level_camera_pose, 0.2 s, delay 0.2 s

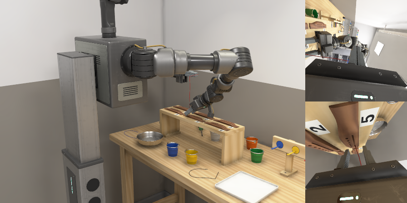R 189 531 1694, -52 64 57, -74 -1 -67, 40. L 219 336 1744, 67 0 -74, 0 -100 0, 0. Base. Camera 726, -1 27 96, 100 2 0
R547633674448564557426499433040 L555584686567500426500400500000 B500500500

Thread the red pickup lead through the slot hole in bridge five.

R547623674453570553425500434040
